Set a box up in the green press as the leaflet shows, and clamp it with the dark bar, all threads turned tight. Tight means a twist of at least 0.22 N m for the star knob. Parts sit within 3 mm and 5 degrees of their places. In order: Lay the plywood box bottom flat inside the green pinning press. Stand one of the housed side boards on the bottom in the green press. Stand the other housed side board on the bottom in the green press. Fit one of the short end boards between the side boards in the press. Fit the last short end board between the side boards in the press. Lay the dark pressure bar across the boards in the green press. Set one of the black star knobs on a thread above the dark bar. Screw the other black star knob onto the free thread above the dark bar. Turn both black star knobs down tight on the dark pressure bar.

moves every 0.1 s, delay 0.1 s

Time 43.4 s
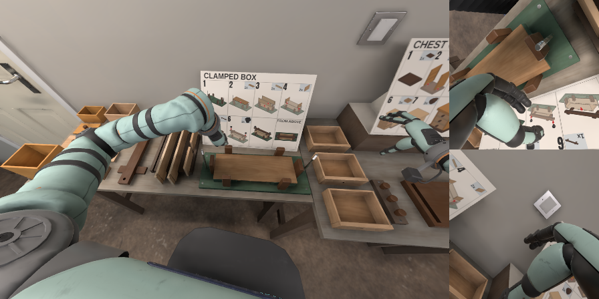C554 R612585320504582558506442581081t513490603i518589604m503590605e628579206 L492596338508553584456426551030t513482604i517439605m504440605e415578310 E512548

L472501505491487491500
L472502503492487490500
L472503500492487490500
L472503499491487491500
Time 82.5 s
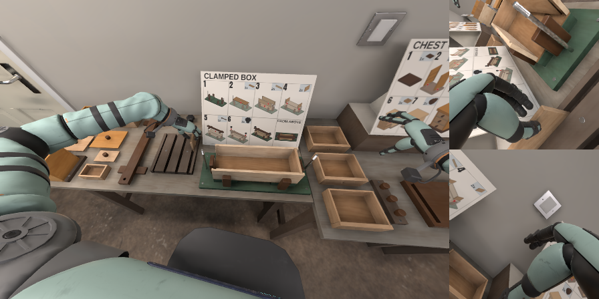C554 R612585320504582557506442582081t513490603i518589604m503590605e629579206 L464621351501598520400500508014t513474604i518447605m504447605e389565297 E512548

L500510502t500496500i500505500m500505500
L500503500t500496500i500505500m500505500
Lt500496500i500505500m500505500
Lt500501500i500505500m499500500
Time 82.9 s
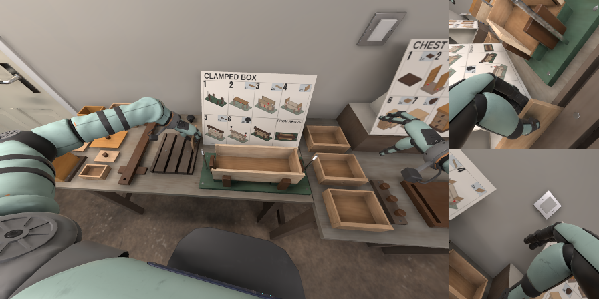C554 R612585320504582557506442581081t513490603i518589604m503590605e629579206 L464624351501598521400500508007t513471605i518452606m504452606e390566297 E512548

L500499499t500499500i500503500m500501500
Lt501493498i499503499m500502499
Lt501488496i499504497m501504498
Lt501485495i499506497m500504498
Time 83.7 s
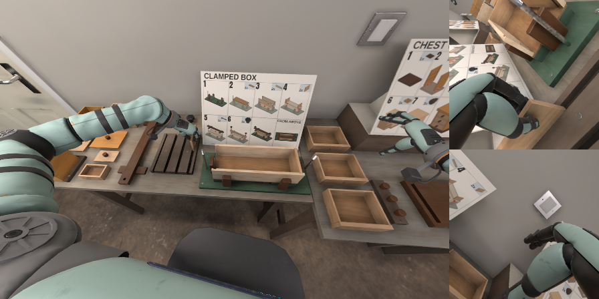C554 R612585320504582557506442581081t513490603i518589604m503590605e629579206 L464620351501598521400500508005t513470604i518453605m503453605e389564297 E512548

L495459494
L490458487499500497500
L489460479499501495500
L502463476499501494500
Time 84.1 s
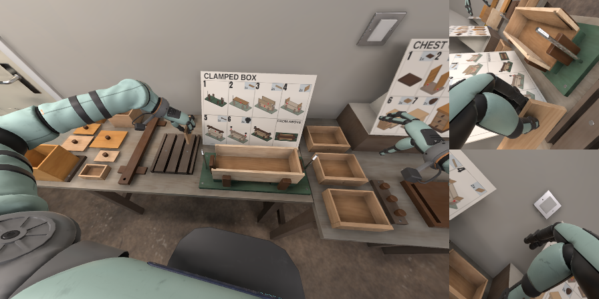C554 R612585320504582558506442581081t513490603i518589604m503590605e628579206 L461603346505598521400504507004t513470604i518453605m503453605e383554291 E512548

L518465477499500494500
L528467478499500494500
L532468480499500495500
L534471478499500495500
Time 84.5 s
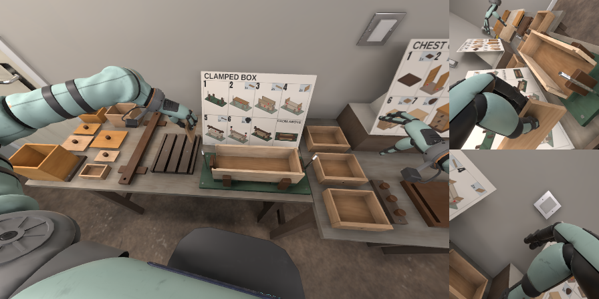C554 R612585320504582557506442581081t513490603i518589604m503590605e629579206 L470590338513597521401511507004t513470604i518453605m503453605e382549291 E512548

L534476475499500494500
L530489469499501494500
L524504465500501495500
L515518468500500496500
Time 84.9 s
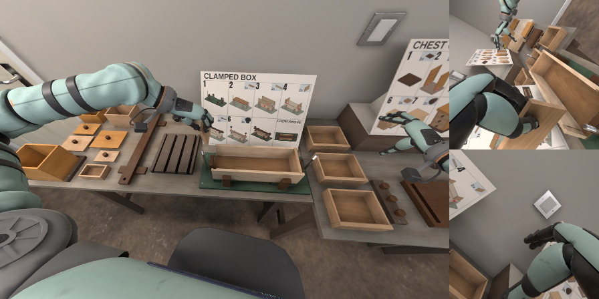C554 R612585320504582557506442582081t513490603i518589604m503590605e628579206 L484583326520596519402519507004t513470604i518453605m503453605e385548295 E512548

L508526473499500497500e498511498
L504524482
L501517490500500499500
L500508496
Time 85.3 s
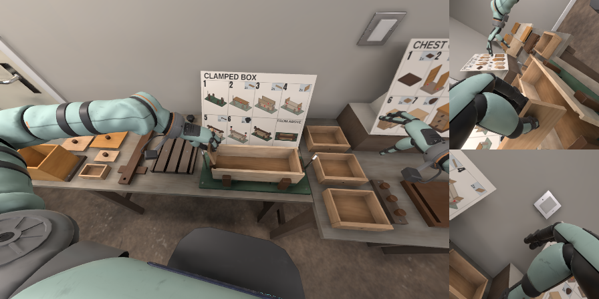C554 R612585320504582557506442582081t513490603i518589604m503590605e629579206 L488594316523595519403522506004t513470604i518453605m503453605e385553294 E512548

hold
L499499499
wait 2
L499500499501501499500
L499502498503501499500
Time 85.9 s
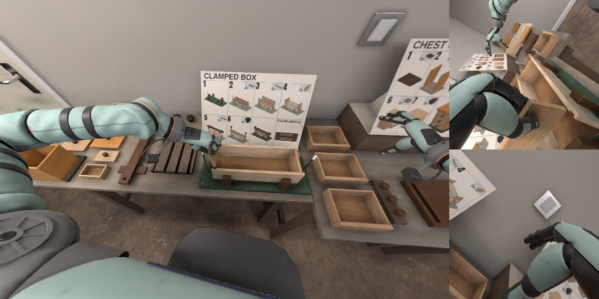C554 R612585320504582557506442581081t513490603i518589604m503590605e629579206 L488595316524595520403523507004t513470604i518453605m503453605e384554294 E512548

L499503497504501499500
L499502497504501499500
L498502498504501499500
L498502499503501499500
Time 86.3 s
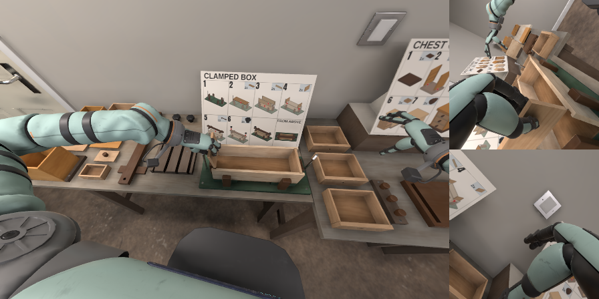C554 R612585320504582557506442581081t513490603i518589604m503590605e629579206 L488597315525594524403523510004t513470604i518453605m503453605e384555293 E512548

L499502499502501499500
L499502499
L500501499
L500500499
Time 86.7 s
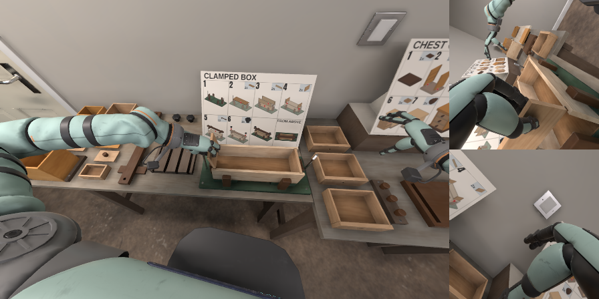C554 R612585320504582557506442582081t513490603i518589604m503590605e629579206 L488598315526593526404524511004t513470604i518453605m503453605e383556292 E512548

L499500498
L498499498500501500500
hold
L499499499498501500500
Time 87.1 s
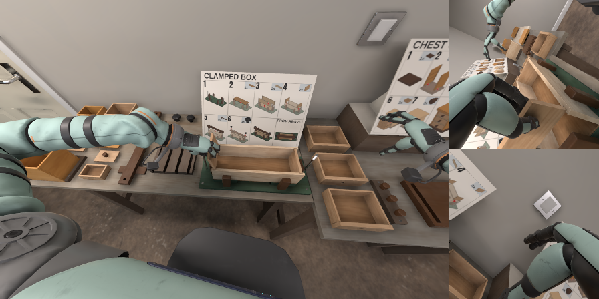C554 R612585320504582558506442581081t513490603i518589604m503590605e629579206 L487598315527593526404524512004t513470604i518453605m503453605e383556292 E512548

hold
L500499500498500500500
hold
L499499500499499500500
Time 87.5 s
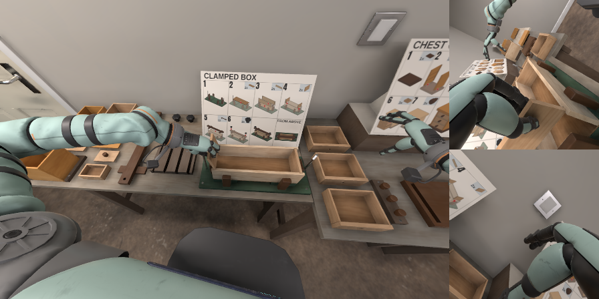C554 R612585320504582557506442582081t513490603i518589604m503590605e629579206 L487599315527594523404525512004t513470604i518453605m503453605e383556292 E512548

L499499500
L499499500500499500500
L500499500500499502500
L502500499500500504500
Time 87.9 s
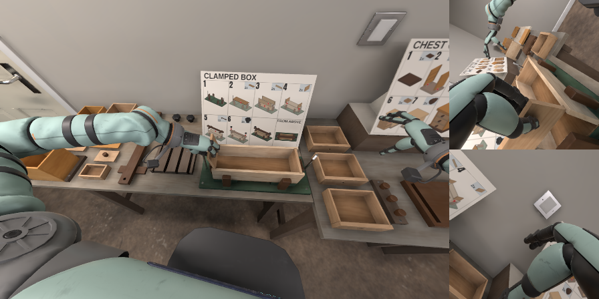C554 R612585320504582557506442581081t513490603i518589604m503590605e629579206 L487599316526594523404524510004t513470604i518453605m503453605e383556292 E512548

L503500499500500506500
L504500499501500507500
L505500498501500508500
L504500498500500508500
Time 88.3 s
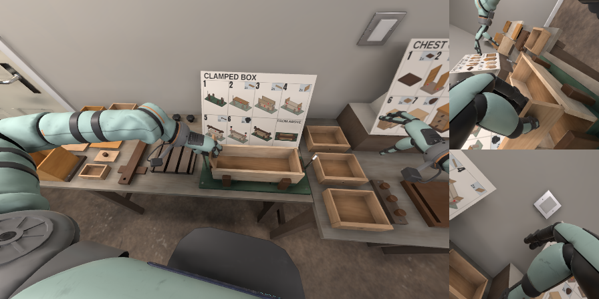C554 R612585320504582557506442582081t513490603i518589604m503590605e629579206 L489600316515596523401513510004t513470604i518453605m503453605e388556297 E512548

L502500499
L500499499501500501500
L499498499
L499498499500500500500
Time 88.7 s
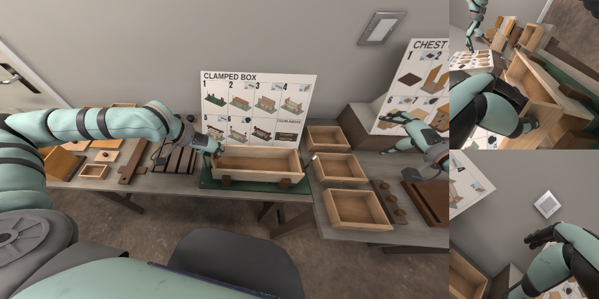C554 R612585320504582557506442581081t513490603i518589604m503590605e628579206 L489600316511596524401509510004t513470604i518453605m503453605e389556299 E512548

hold
hold
L500500499500500501500
L501501499501500503500
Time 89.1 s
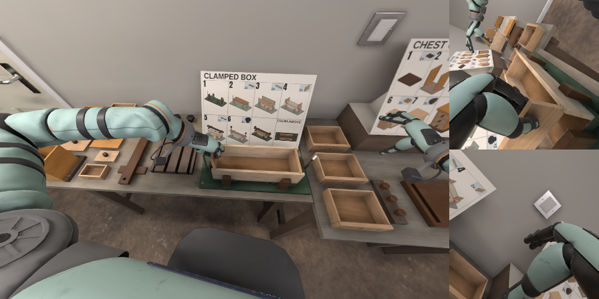C554 R612585320504582557506442582081t513490603i518589604m503590605e629579206 L489600316511597523401509510004t513470604i518453605m503453605e390556299 E512548

L502501499501500504500
L502503499500500504500
L501507499500500504500
L501512499500500503500
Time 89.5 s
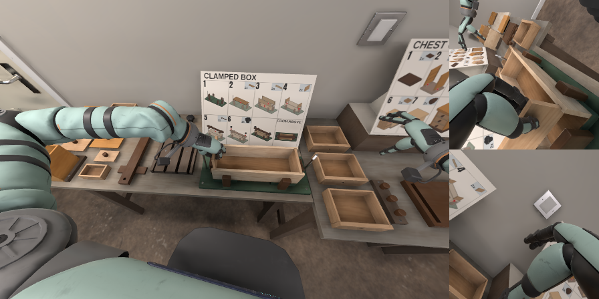C554 R612585320504582557506442582081t513490603i518589604m503590605e628579206 L490602316505597524401503510004t513470604i518453605m503453605e392557302 E512548

L501515499500500502500
L500516499
L500516499500499501500
L500516499
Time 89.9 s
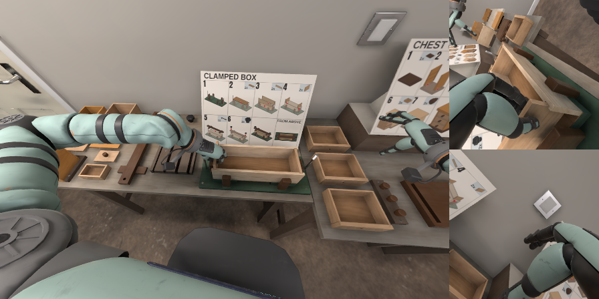C554 R612585320504582557506442582081t513490603i518589604m503590605e628579206 L491609316503597524401500510004t513470604i518453605m503453605e394561303 E512548

L500513499
L499509499
L499504499
hold
